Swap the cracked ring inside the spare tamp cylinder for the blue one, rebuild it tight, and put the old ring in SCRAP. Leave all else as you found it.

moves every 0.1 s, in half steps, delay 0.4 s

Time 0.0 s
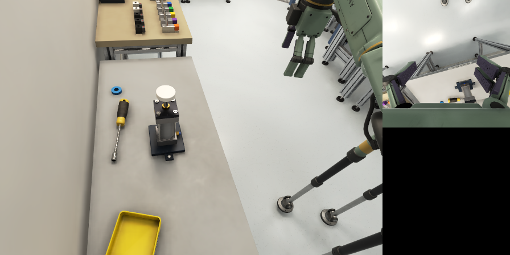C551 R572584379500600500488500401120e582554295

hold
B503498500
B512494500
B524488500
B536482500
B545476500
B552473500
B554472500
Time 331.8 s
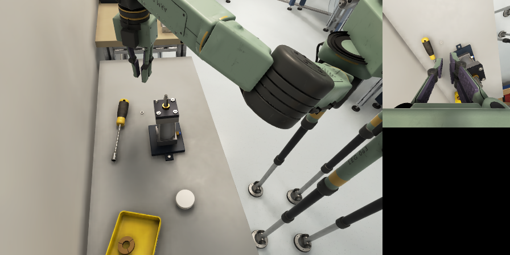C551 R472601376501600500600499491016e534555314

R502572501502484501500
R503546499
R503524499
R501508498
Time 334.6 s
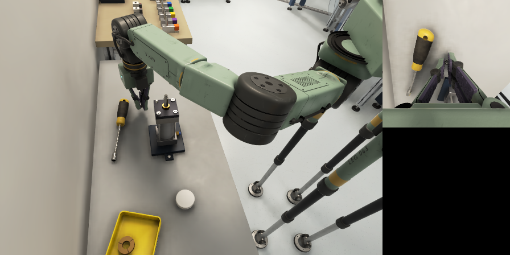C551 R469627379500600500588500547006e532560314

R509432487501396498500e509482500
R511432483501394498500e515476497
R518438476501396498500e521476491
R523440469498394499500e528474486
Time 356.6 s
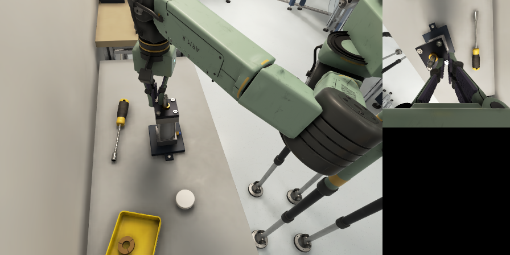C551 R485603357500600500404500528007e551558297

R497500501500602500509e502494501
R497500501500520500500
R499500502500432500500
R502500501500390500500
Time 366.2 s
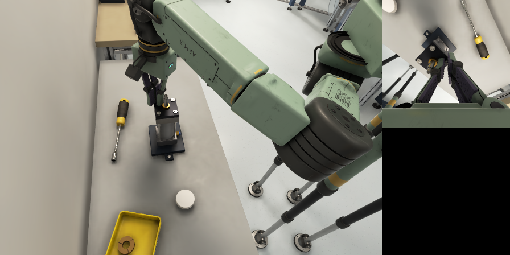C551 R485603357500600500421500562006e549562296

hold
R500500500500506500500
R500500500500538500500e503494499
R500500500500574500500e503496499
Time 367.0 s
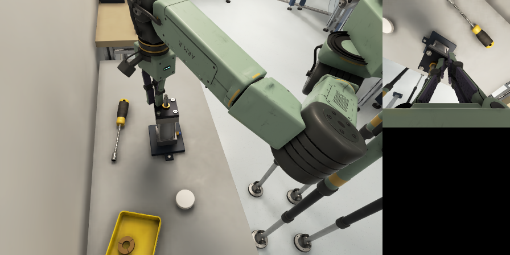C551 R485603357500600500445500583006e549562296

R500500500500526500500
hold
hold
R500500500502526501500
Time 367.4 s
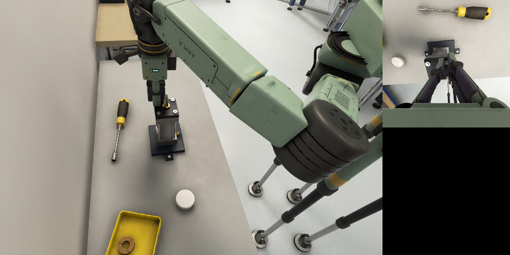C551 R485603357500600500494500600007e549562296

R500500500502548501500e498506499
R500500500500548500500e505492498
R500500500500540500500e506484501
R500500500500524500500
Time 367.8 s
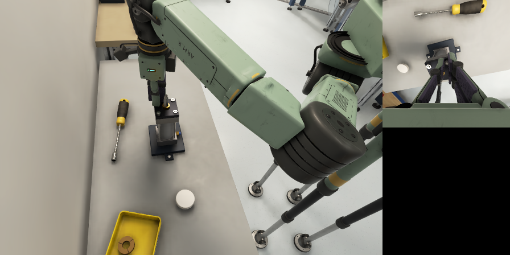C551 R485603357500600500508500600007e549564296

hold
hold
R500500500500500500510
R500500500500500500508
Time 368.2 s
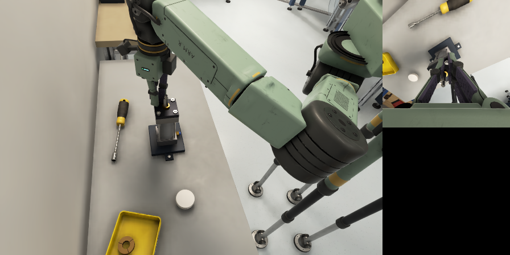C551 R485603357500600500539500592007e550562296

hold
R502500501
R500496500
R500478500
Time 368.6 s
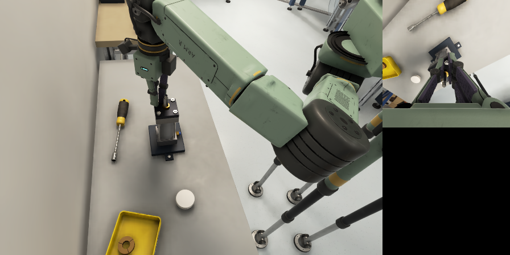C551 R485603357500600500540500592011e549562296

R500458500
R500442500
R501440498500504500500
R509454496500522500500
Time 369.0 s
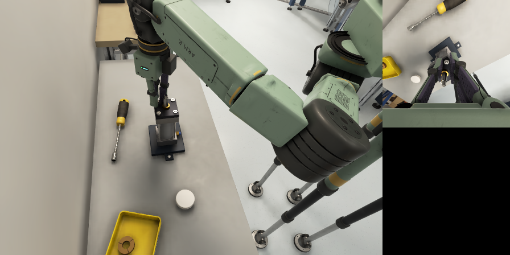C551 R485602357500600500540500592015e550561297

R520470488500540500500
R538486475500550500500e528506477
R553496465500554500500e554494468
R549508468500556500500e551502469
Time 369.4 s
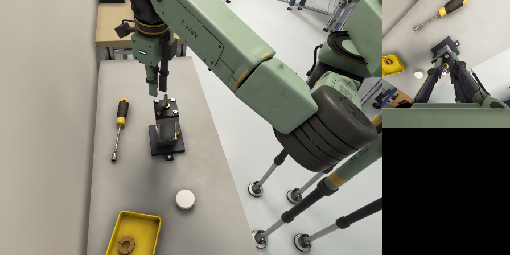C551 R485592356500600500541500591015e550556299

R537516477500554500500e538508475
R520534488499536497500e528500486
R506546497499514497500e514502491
R500552500
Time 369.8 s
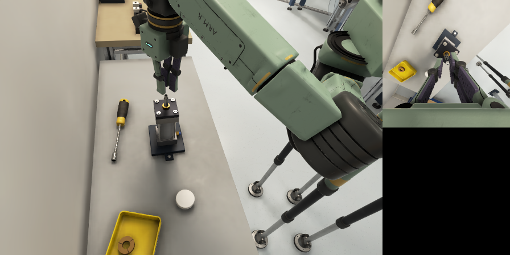C551 R494588351499600500573500568015e559556292

R497550501
R500540500
R500522500
R500510500
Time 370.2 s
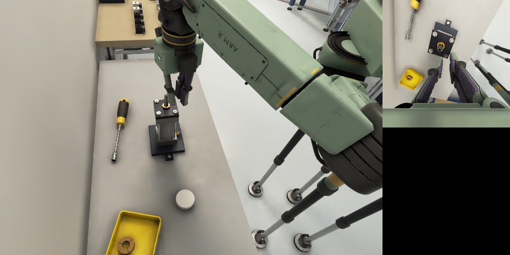C551 R498596348500600500587500550015e563558290

hold
hold
R498502499500500500485
hold
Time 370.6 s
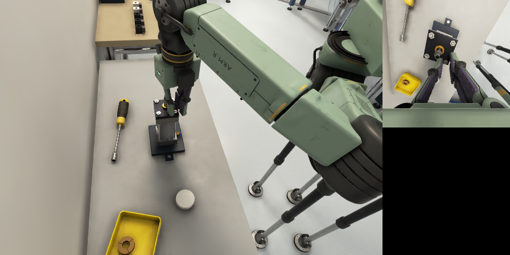C551 R498603348500600500587500550015e563561289

hold
R500500500502506501500
R500500500500540500500
R499500502500574500500e499498502
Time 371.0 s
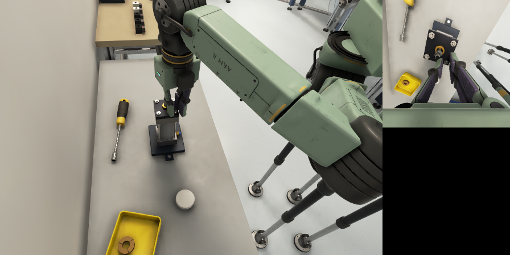C551 R498603348500600500587500550013e563561289

R501500503500590500500
R501500503500590500500e494512499
R502500501500570500500e497502501
R502500501500546500500e506486501
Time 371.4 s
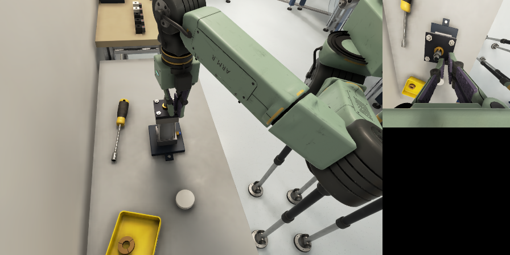C551 R497603348500600500597500524007e562562289

R500500500500526500500
hold
hold
R500500500500500500510
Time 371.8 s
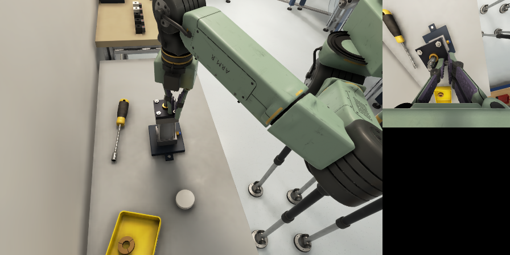C551 R497603349500600500596500473007e562562289

R500500500500500500508
R500500500
R500500500
R500496500
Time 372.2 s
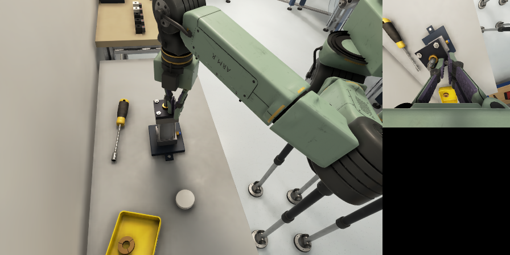C551 R497603349500600500595500469008e562562289

R500474500
R500452500
R500442500
R499444502500494500500
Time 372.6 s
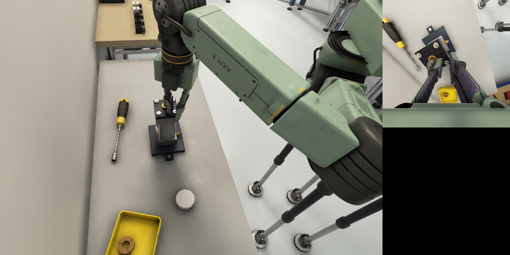C551 R498603349500600500595500469015e562561289

R498460504500460500500
R499476506501424498500e516450518
R499488511501406498500e510462515
R498492517500400500500e500478513
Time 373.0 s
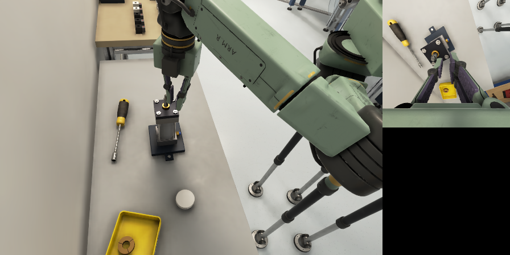C551 R498593349500600500595500469015e562558290

R497496519500396500500e491494509
R497498519500396500500e491494509
R497500519500396500500e489496508
R498502517500396500500e484506505
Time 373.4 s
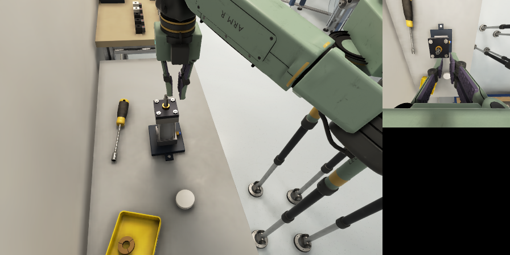C551 R497588351500600500597500526015e564549293

R497502519500396500500e487500507
R497504519500394500500e489498508
R499508515500394500500e485510503
R498514512500400500500e492502502
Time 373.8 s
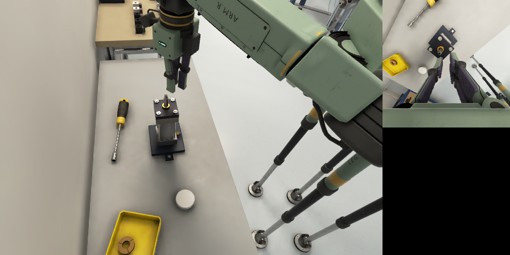C551 R496588355500600500541500591015e561548296

R498526508500432500500e502496501
R501536503500462500500e496520491
R500548500e486546483
R500556500503496499500e488544484
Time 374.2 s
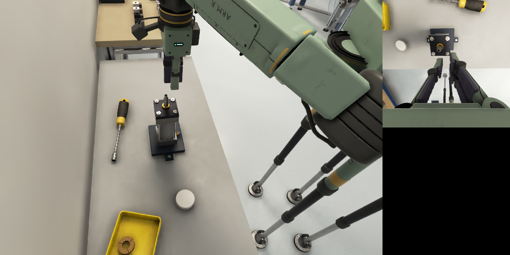C551 R496589358500600500474500596015e559548297

R500546500e497526489
R500528500e498514495
R500512500
hold
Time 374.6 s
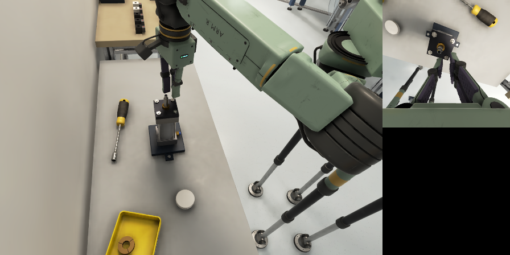C551 R496599359500600500450500586015e557555295

hold
hold
R501500498500500500485
hold
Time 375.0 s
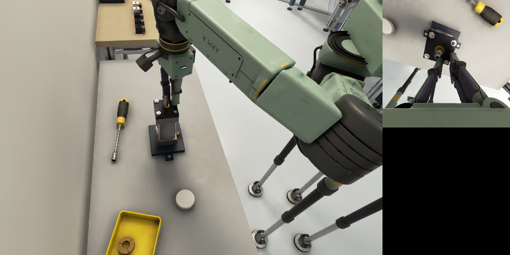C551 R496603359500600500450500586015e557556294

hold
R498500499500508500500
R500500500500540500500
R500500500499574502500
R500500500500590500500
R500500500500590500500e489522499
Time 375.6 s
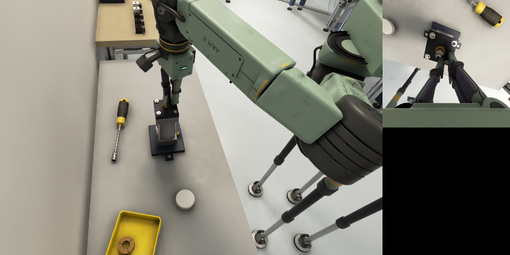C551 R496603359500600500450500587008e557556294

R500500500500572500500e499498502
R500500500500546500500
R500500500500524500500
hold
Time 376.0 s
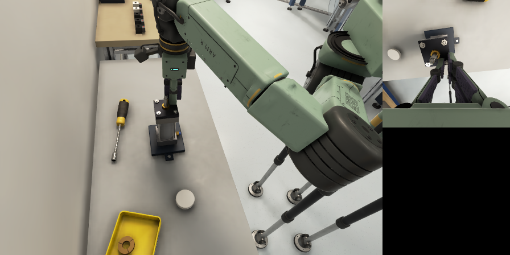C551 R496603359500600500510500599006e554562293

hold
R500500500500502500510
R500500500500502500509
hold
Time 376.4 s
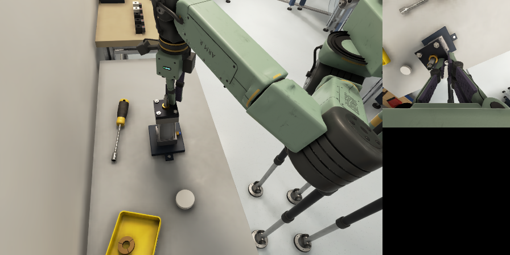C551 R496603359500600500531500595006e555562293

hold
R500496500
R500476500
R500454500
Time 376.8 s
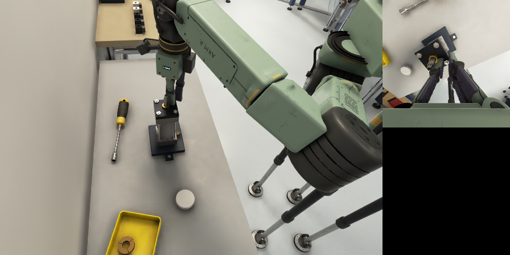C551 R496603359500600500532500595015e554562293

R500442500
R498442499500506500500
R497458496500536500500
R496476491500568500500e498496504
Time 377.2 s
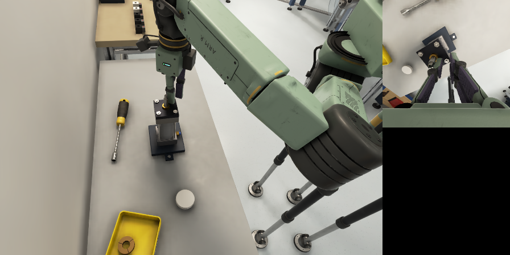C551 R496600359500600500532500595016e554561293

R491488486500588500500e499498502
R488492484500596500500e500498500
R488496484500598500500e501502498
R489498483500598500500e504494500
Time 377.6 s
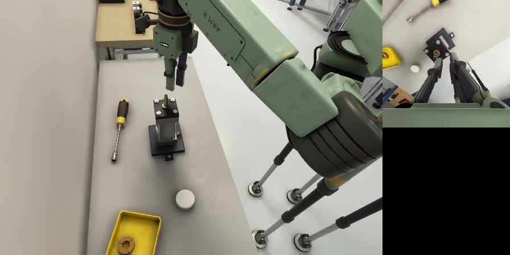C551 R495589358500600500555500583016e554557295

R487500482499598502500e501502498
R487500482499600502500e503498499
R487502482500602500500e499508497
R489500483500598500500e503498499
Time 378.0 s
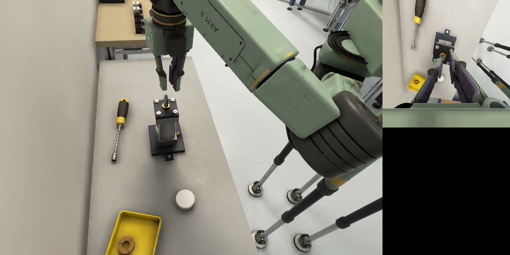C551 R493588354500600500597499525015e554556295

R489502483499598502500e501504498
R489504483499600502500e505498498
R488510484500598500500e499506497
R490514485500594500500e506498497
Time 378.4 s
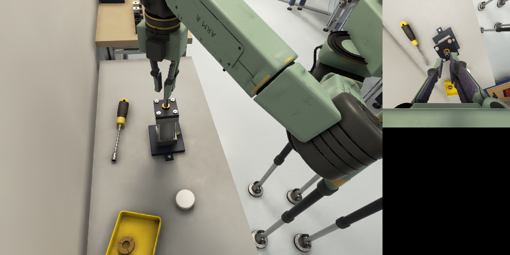C551 R490588351500600501592500461015e554557295

R495526493500562500500e507500495
R499538497499532502500e505512491
R500550500
R500554500500502500500
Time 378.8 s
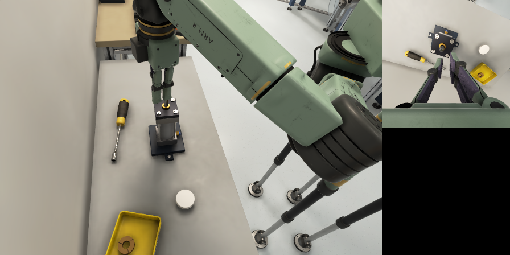C551 R487590347500600501534500406015e555557294

R500544500
R500526500
R500512500
hold
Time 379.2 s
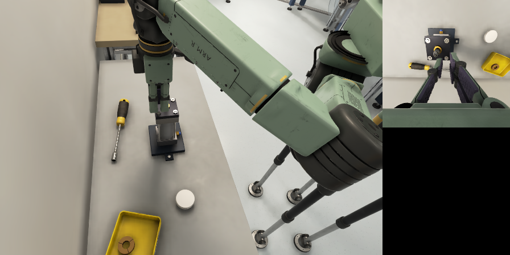C551 R487600346500600500520500402016e556562292

hold
hold
R500502500500500500485
R499502502
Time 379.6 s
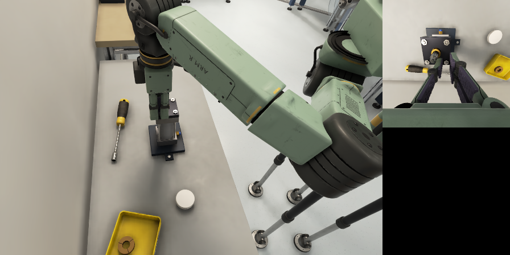C551 R487603346500600500520500402015e556563292

hold
R500500500500506500500
R502500501500538500500e502496501
R502500501500570500500e506488501
R502500501500584500500
R502500501500584500500
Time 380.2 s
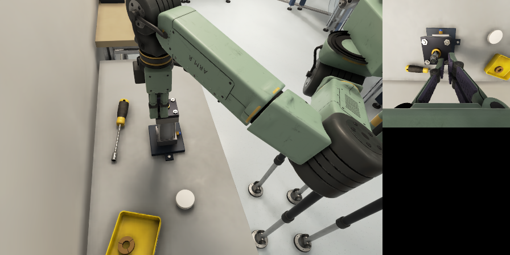C551 R487603347500600500520500402008e556563292

R502500501500566500500
R502500501500544500500
R502500501500522500500
hold
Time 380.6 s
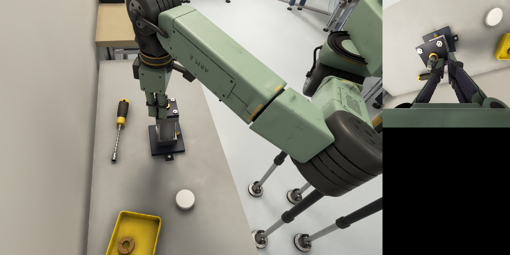C551 R487603347500600500469500405006e555565291

hold
R500500500500500500510
R500500500500500500509
hold
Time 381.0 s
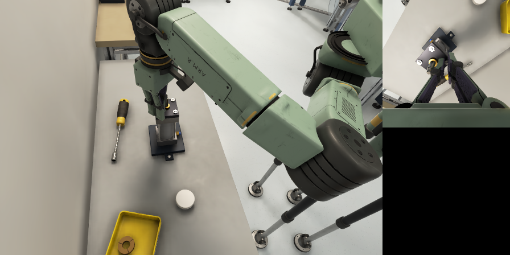C551 R487603347500600500444500417006e555566291

hold
hold
R502500501
R502500501500492500500
R498500499500460500500
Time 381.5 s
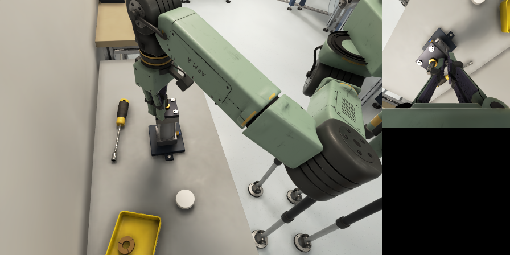C551 R487603347500600500443500418007e555566291

R498502499500424500500e512472502
R498502499500406500500
R501502498500402500500
R500500500500402500500
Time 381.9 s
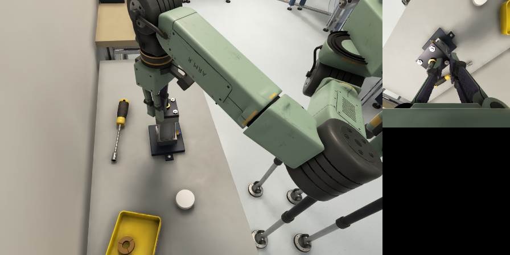C551 R487603347500600500454500411015e555565291

R500502500500408500485
R497502501502440501500
R496502503502478501500
R499500502500494500500
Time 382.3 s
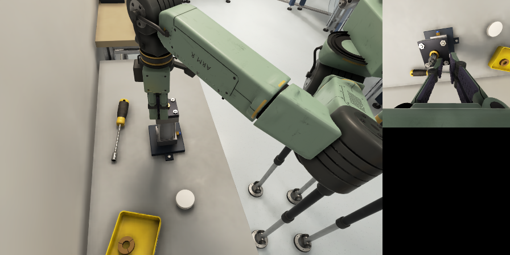C551 R488603346500600500524500403015e558558292

R502500501500506500500
R502500501500538500500
R502500501500570500500
R502500501500584500500e491524495
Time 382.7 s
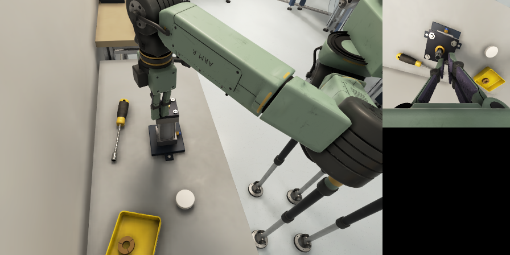C551 R487603347500600500550500413007e559556293

R502500501500588500500
R502500501500588500500
R502500501500584500500
R502500501500568500500
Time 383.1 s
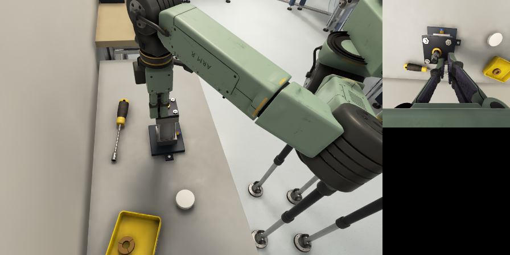C551 R487603347500600500510500400006e557560292

R500500500500548500500
R500500500500526500500
hold
hold
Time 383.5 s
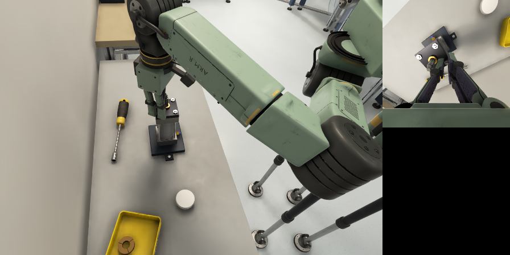C551 R487603347500600500457500410008e556565291

R499500502500500500510
R499500502500500500506
hold
hold
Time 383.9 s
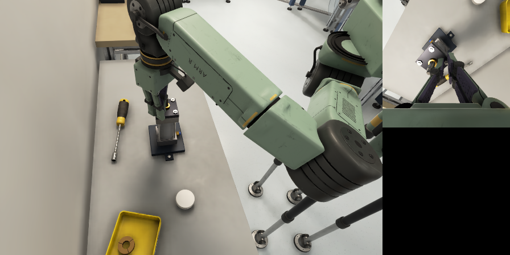C551 R487603346500600500443500418008e555567291

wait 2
R499500502
hold
R497496501
R497474501
R500450500500500500540
